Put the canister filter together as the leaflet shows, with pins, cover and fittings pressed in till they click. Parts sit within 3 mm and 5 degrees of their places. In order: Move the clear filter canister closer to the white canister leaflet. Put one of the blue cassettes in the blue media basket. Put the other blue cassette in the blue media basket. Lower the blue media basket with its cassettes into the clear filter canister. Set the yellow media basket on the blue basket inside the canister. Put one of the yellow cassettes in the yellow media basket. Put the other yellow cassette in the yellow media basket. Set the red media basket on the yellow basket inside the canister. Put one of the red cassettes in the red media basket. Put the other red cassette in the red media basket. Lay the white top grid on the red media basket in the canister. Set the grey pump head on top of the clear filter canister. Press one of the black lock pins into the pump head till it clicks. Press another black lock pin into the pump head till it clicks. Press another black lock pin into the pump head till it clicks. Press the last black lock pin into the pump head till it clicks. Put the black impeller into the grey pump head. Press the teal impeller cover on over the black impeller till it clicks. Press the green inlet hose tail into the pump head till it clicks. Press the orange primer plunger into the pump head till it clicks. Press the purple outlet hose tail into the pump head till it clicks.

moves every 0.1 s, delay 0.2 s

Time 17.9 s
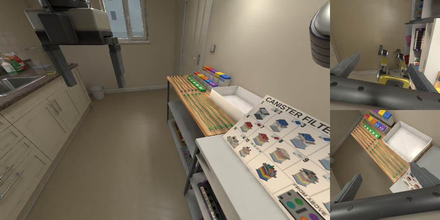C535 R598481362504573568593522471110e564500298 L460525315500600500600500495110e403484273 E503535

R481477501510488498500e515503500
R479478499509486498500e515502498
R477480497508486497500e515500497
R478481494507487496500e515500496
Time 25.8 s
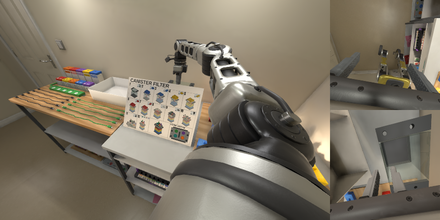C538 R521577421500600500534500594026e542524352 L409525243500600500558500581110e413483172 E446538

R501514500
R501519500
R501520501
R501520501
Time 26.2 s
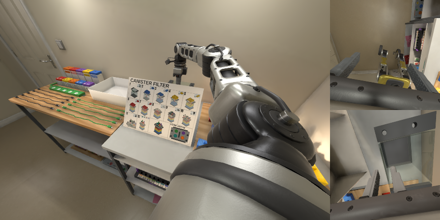C538 R521583421500600500534500594026e543526352 L409525243500600500558500581110e413483172 E446538

R501515500
R501509500
R500504500
hold
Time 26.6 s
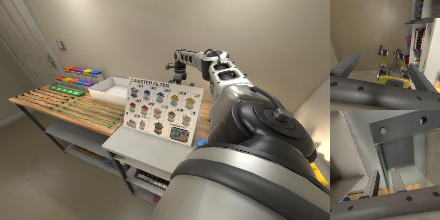C538 R522590421500600500534500594026e543529353 L409525243500600500558500581110e413483172 E446538

hold
R500500500500501500474
hold
R500500500500500500500
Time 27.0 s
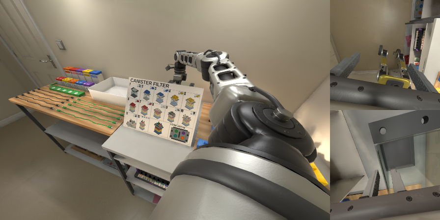C538 R522590421500600500535500594012e543529353 L409525243500600500558500581110e413483172 E446538

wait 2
R500497500
R500492500
R500484500
R499475499
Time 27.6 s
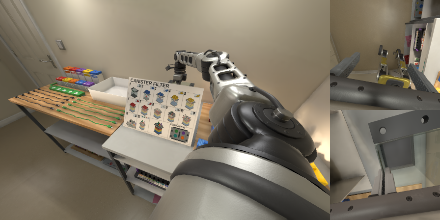C538 R522590421500600499535501594003e543528352 L409525243500600500558500581110e413483172 E446538

R497465495
R496461491e515483495
R495462487e518485494
R494466484e518490494
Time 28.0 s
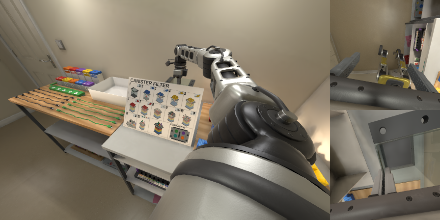C538 R521579419500600498535502594003e546523351 L409525243500600500558500581110e413483172 E446538

R494471486e514492494
R495476489501499500500
R497483492
R497489495
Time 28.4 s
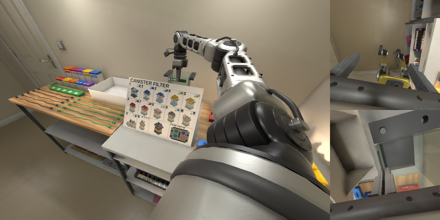C538 R519566413500600498535501594003e551520349 L409525243500600500558500581110e413483172 E446538

R499493498
hold
R500497500
R499497500503500499500
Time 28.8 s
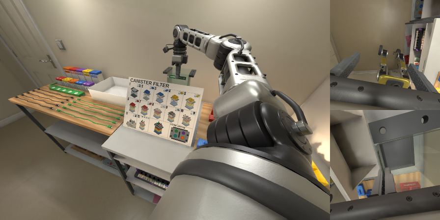C538 R518562411500600498534502594003e552519349 L409524243500600500558500581110e413483172 E446538

hold
R500497500
B500500499
B498500492
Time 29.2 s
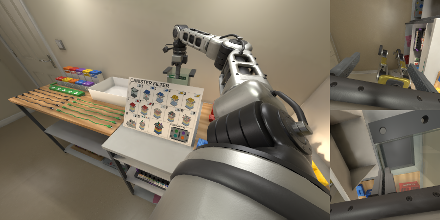C538 R518562411500600500534500594003e553519349 L409524243500600500558500581110e413483172 E446538

B496500478
R502497500 B493500462
R503497500 B490500448
R503497500 L501500500 B488501439
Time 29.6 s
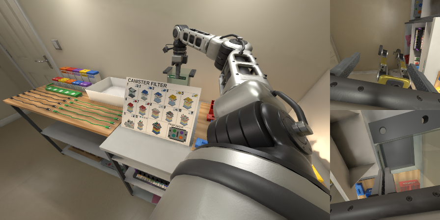C538 R518562411500600500534500594003e556519348 L409525243500600500558500581110e413483173 E446538

B487501433
L500500499 B487501432
B488501434
B489501440
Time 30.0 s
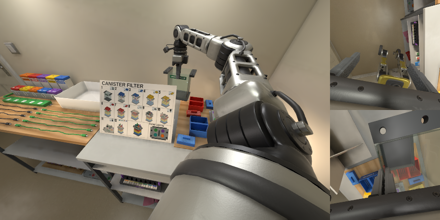C538 R519563411500600499534500594003e557520347 L409525243500600500558500581110e412483174 E446538

R499496499502500500500 B491500449
B493500462
R498497500 B496500478
L499500498
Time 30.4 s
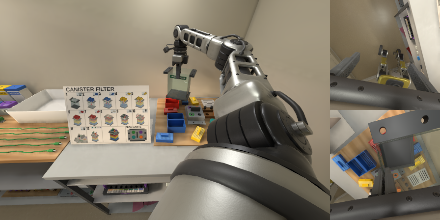C538 R519562411500600500535500594003e555520348 L409524243500600500558500581110e413483173 E446538

R496496500
hold
hold
hold
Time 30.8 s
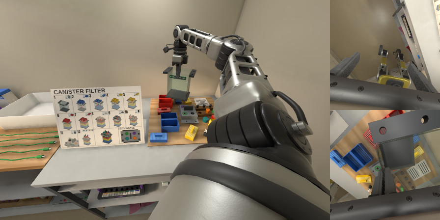C538 R518562411500600500534500594003e553520349 L409525243500600500558500581110e413483172 E446538

hold
hold
R497496496
R493495491502501500500
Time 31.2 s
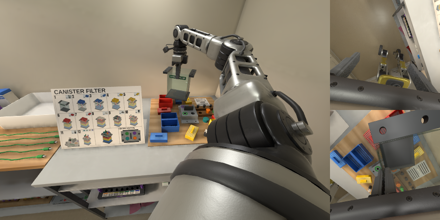C538 R518563411500600500534500594003e553520349 L409524243500600500558500581110e413483172 E446538

R486494483502502500500
R480493476501503499500
R477493467501504499500
R476494460501504500500
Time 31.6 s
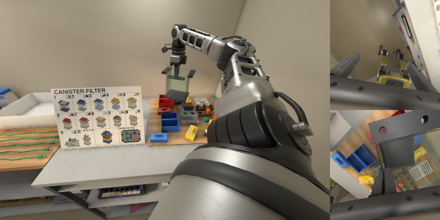C538 R514562406500600500537500593003e556521348 L409524243500600500558500581110e413483172 E446538

R479495455501504500500
R483496454501503500500
R486497453501503500500
R489498451
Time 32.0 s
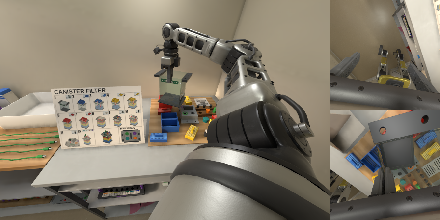C538 R504561388500600500543500590003e562524346 L409524243500600500558500581110e413483172 E446538

R491499450501501499500
R494499451501501499500
R495499451
R496499450
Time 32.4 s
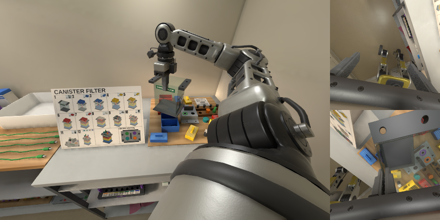C538 R500561366500600501546499589003e566527345 L409524243500600500558500581110e413483172 E446538

R496498450
R494497450
R491494451501498499500e492486504
R487492453501496499500e484477506
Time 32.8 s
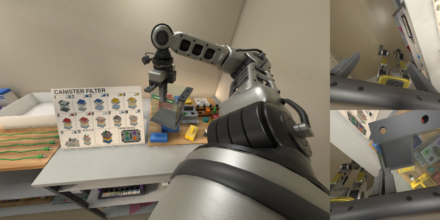C538 R498561345500600501546500589003e566527344 L409524243500600500558500581110e413483172 E446538

R481489456501494499500e475470508
R476489458501493499500e465466508
R468492463501490499500e457464507
R463498469501487499500e451466504
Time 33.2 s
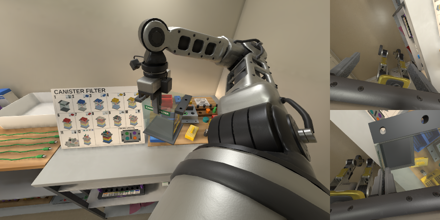C538 R491559324500600500540500592003e556515347 L409524243500600500558500581110e413483172 E446538

R460507475501485500500e450473501
R459516480501483500500e450483501
R461525486501483499500e451493501
R464530491501484499500e454500499
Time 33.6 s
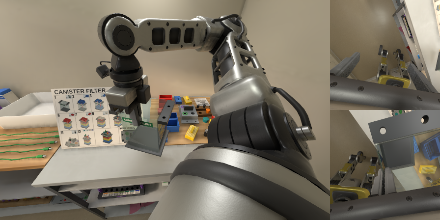C538 R475561311500600500521500598003e535505348 L409524243500600500558500581110e413483172 E446538

R471532494501486499500e462505499
R477531497502489500500e470508499
R483528499502492500500e478508500
R489524500502495500500e484508500
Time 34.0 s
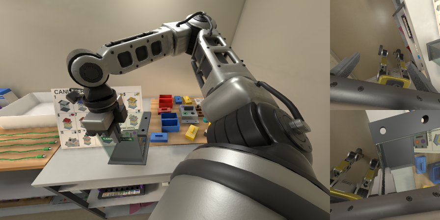C538 R461575307500600500498500600003e518508348 L409524243500600500558500581110e413483172 E446538

R494517501e491506501
R498510502501499500500e495504500
R499503501e498500500
Re499498499
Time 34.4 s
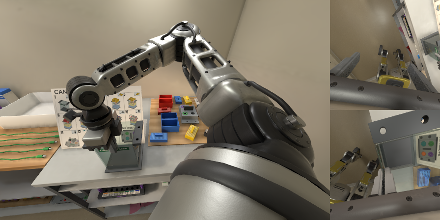C538 R457585307500600500491500600003e513511348 L409524243500600500558500581110e413483172 E446538

R500497500502500500500
hold
R500497501
R500499501
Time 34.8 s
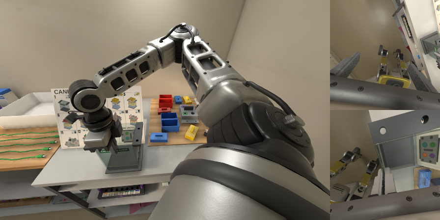C538 R457586307500600500491500600003e513511348 L409524243500600500558500581110e413483172 E446538

R500502501
R500503501
R500504501
R500503500
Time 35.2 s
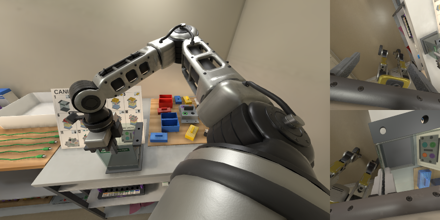C538 R457587307500600500491500600003e513512348 L409524243500600500558500581110e413483172 E446538

R500502500502500500500
hold
R500498500
hold
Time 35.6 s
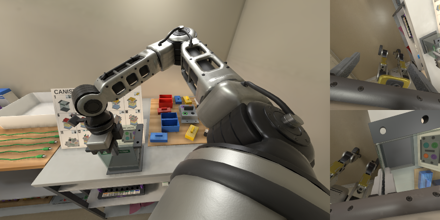C538 R457589308500600500491500600003e512513348 L409524243500600500558500581110e413483172 E446538

hold
R500500500500500500511
hold
hold
hold
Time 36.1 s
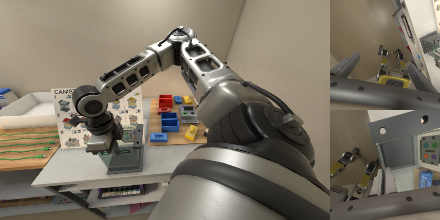C538 R457589308500600500491500600014e512513349 L409524243500600500558500581110e413483172 E446538

R500497500
R500490500
R501482501e505489498
R502473502
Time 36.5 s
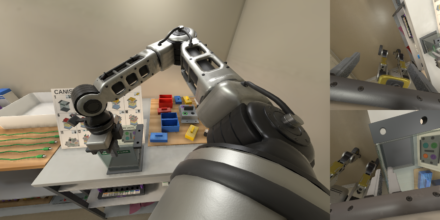C538 R457587308500600500491500600014e513512348 L409524243500600500558500581110e413483172 E446538

R508469509500501500500
R518471521
R529478532500501500516
R536486540500502500500
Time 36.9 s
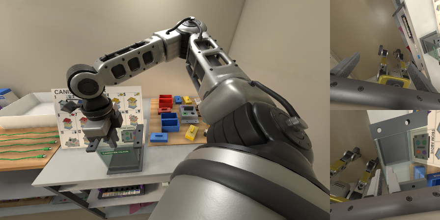C538 R461575313500600500492500600014e522508349 L409525243500600500558500581110e413483172 E446538

R538496544500502500500e558518502
R538508545500502499500e553522498
R537521543500502499500e548526495
R533532540501502499500e541530494
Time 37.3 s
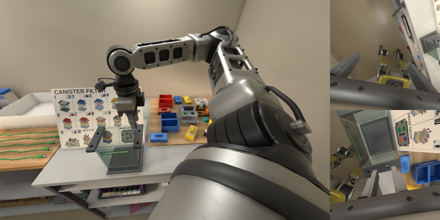C538 R477573331499600500495500600030e547516350 L409524243500600500558500581110e413483172 E446538

R528542534501502499500e532526493
R523550527501502500500
R515552519501502500500
R510549511500502499500
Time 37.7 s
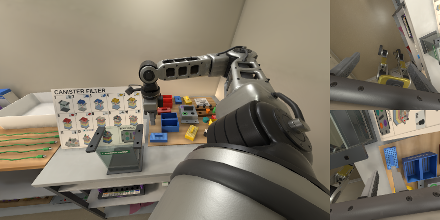C538 R489590346499600500498500600030e561527347 L409524243500600500558500581110e413483172 E446538

R505539506500502500500
R502526502e498507502
R500513500e498505502
R500504500e499503501
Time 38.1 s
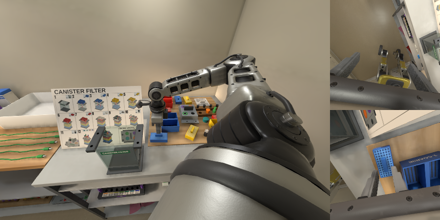C538 R492608349500600500500500600030e561531347 L409524243500600500558500581110e413483172 E446538

hold
R500500500
hold
R500502500
R500504500
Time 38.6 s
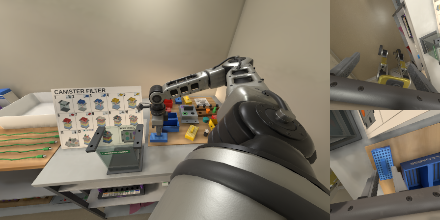C538 R492609349500600500500500600030e561532347 L409524243500600500558500581110e413483172 E446538

R500508499
R500513499
R499514500
R500510500
